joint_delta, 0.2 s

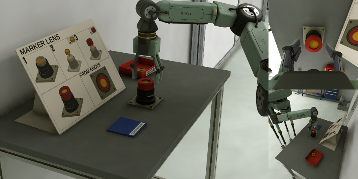R joints 55 113 -78 101 -65 96 129, 699 0 102, 0 0 -100, 98 18 0, 80. Torso joints 608. Camera -95 1256 727, 51 -76 -41, -83 -56 0

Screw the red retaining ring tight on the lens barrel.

R512522533493529526500529
